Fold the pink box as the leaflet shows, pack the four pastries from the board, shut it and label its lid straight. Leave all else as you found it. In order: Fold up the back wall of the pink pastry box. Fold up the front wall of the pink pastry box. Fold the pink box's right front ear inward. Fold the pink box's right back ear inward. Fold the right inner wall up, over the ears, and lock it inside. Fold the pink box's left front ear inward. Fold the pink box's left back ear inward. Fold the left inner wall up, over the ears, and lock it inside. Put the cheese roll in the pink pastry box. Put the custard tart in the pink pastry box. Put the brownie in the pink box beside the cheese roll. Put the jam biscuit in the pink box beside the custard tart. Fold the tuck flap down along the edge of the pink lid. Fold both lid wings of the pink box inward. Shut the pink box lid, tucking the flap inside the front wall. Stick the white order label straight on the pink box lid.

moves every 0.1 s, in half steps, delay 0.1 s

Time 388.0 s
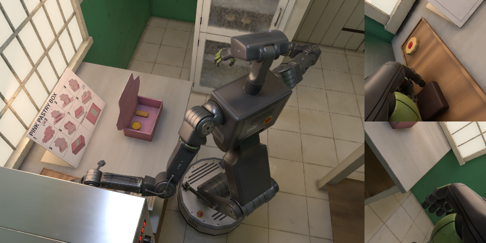C556 R574773544498596527400499496060t515509624i521584625m504584625r487585622l473587609e673729519 L395811363492597477596501472040t515491624i515415626m506456574r490459566l478461560e496773361

Lt500490500i500511500
Lt500499500i500503500
Lt500498500i501504500m500500499r500500499l501500499
L502496501t501497499i501504499m500500497r500500497l501500497
L502480501t501494499i501507499
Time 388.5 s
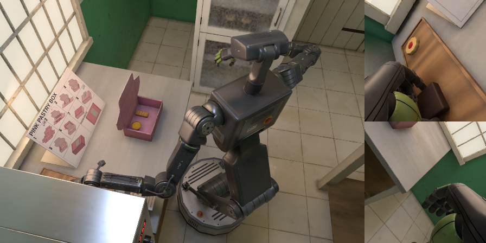C556 R574773544498596527400499496060t515509624i521584625m504584625r487585622l473587609e673729519 L395811363492597477596501472031t515486625i515422626m506456573r490460565l479461559e496773361

L502458501t500493499m500500497r500500497l501500497
L503430504500502500500m500500497r500500497l500500498
L509412509500506500500m500500497l500499498
L530426529500518500500m500500497r500499498
L551456550499530502500
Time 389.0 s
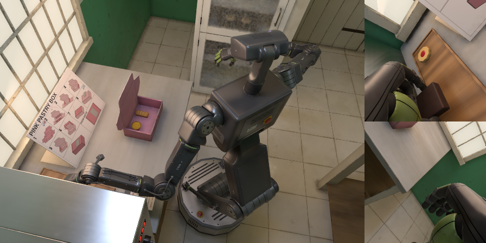C556 R574773544498596527400499496060t515509624i521584625m504584625r487585622l473587609e673729519 L398794366490597478594502466029t515484624i515423625m506456568r490459561l479460555e496769357

L560480558499536502500r500499498l500499499
L561490560500536500500e539514493
L561494560500536500500e538512497
L561496560500538500500
L561496560500538500500
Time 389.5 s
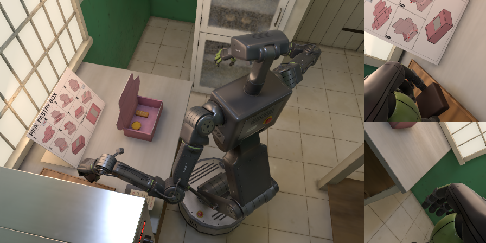C556 R574773544498596527400499496060t515509624i521584625m504584625r487585622l473587609e673729519 L414791383481596481577502436028t515483624i515424625m506456567r490459559l478459554e507772354

L561496560500538500500t501494500i500506500
L561494560500536500500
L561494560500536500500
L560494559500538500500
L558496558500538500500
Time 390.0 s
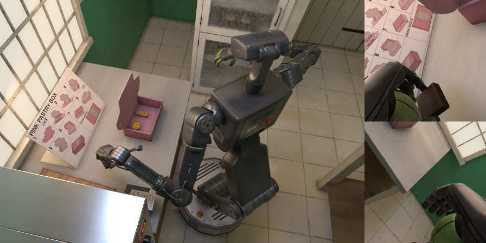C556 R574773544498596527400499496060t515509624i521584625m504584625r487585622l473587609e673729519 L431790399475596488549502413027t516482624i515425626m506456567r490459559l478459554e514772351

L558496558500536500500
L560494559500536500500
L556494562499536502500
L551494566499536502500e488502505
L546494573500536500500
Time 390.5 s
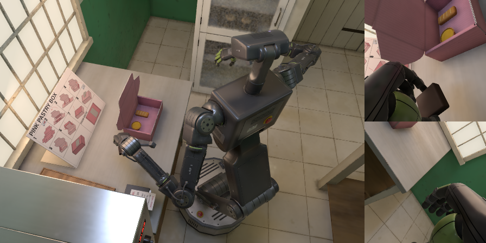C556 R574773544498596527400499496060t515509624i521584625m504584625r487585622l473587609e673729519 L447789417470595496517501401026t516482624i515425626m506456567r490459559l478459554e514771350

L541494579500536500500
L535496585500536500500
L533496591500536500500
L531496594501528498500
L532500597500518496500
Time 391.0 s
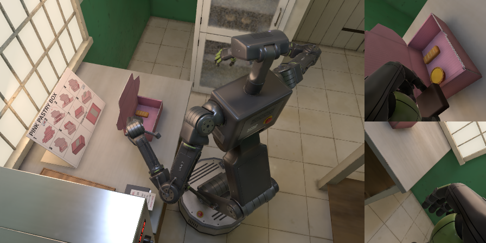C556 R574773544498596527400499496060t515509624i521584625m504584625r487585622l473587609e673729519 L457788441470595505485500401026t516482624i515425626m506456567r490459559l478459554e499771357

L535502599499510493500e443516568
L538502598500504491500e456522578
L538504598502502492500e465524583
L536506597502502492500e474522588
L536512592500502491500e485522587
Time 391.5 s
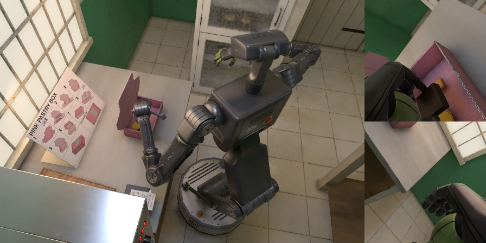C556 R574774544498596527400499496060t515509624i521584625m504584625r487585622l473587609e673729519 L467790468477597505479500402026t516482624i515425626m506456567r490459559l478459554e487776379

L534524582502502492500e500522576
L527550554503502495500e520524539
L519570525
L512574504
L506568496
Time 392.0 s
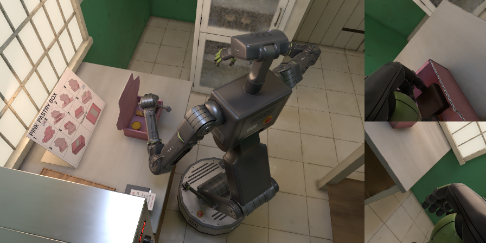C556 R574774544498596527400499496060t515509624i521584625m504584625r487585622l473587609e673729518 L473804482482598505478501402026t516482624i515425626m506456567r490459559l478459554e492782387

L502550496500500500500
L501534498t499497499i500504499
L501516498t500499500i500501500
Lt500501500i500499500
L499498497t500503500i500496500
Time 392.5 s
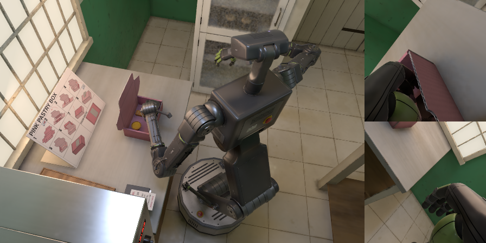C556 R574774544498596527400499496060t515509624i521584625m504584625r487585622l473587609e673729519 L474813482482598505478501402028t515483624i515425626m506456567r490459559l478459554e494783386

Lt500505500i500495500
Lt500512500i500488500m500500503r500500502l500501502
Lt500508500i500491500m500500505r500500503l500501504
Lm500500506r500500504
L501490498l501501503
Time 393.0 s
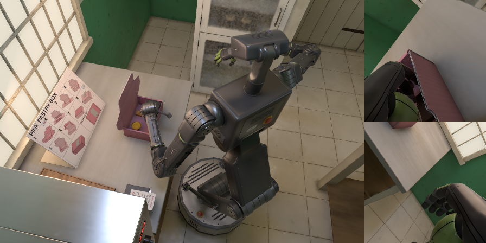C556 R574774544498596527400499496060t515509624i521584625m504584625r487585622l473587609e673729519 L474813481482598505478501402043t515493624i515413626m506456572r490459562l478460557e494783386

L499452497r500500502l501501502
L497412496m500500501r500500502e474488516
L492400480e469484509
L484412461501500503500t500501500i500499500m500500501r500501501l500500501
L474444433502498505500r500501501
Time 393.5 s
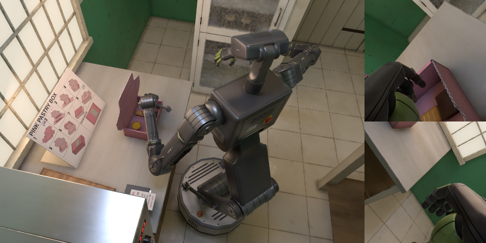C556 R574774544498596527400499496060t515509624i521584625m504584625r487585622l473587609e673729519 L472793477481598506478502402044t515494624i515413626m506456574r490459565l479461559e488779386

L463472409501496507500t500502500i500498500
L459486399500498509500e517474410
L459490399500498509500t500502500i500498500e530476414
L459492399498496508500t500502500e539476419
L461492400499494506500
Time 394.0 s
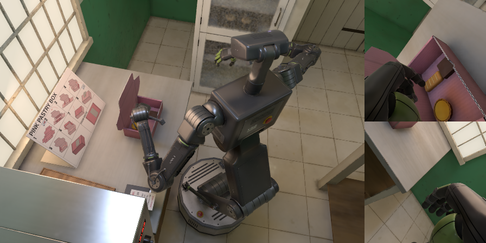C556 R574773544498596527400499496060t515509624i521584625m504584625r487585622l473587609e673729518 L461788451473596506481501402047t515496624i515410626m506456574r490460566l478461560e493772363

L466494400500488504500
L471496398500482504500
L471498398499476502500
L470500400500472500500e565498470
L456500406500472500500e547498483
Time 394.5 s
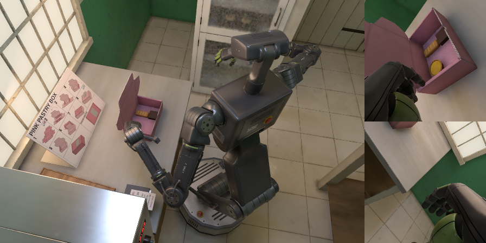C556 R574773544498596527400499496060t515509624i521584625m504584625r487585622l473587609e673729519 L452787423470595502499501400048t515497624i515410626m506456574r490460566l478461560e511769349

L441500414498472499500e519496489
L423502430499472497500
L413504442501474498500
L405502449500476500500
L405500452498476499500
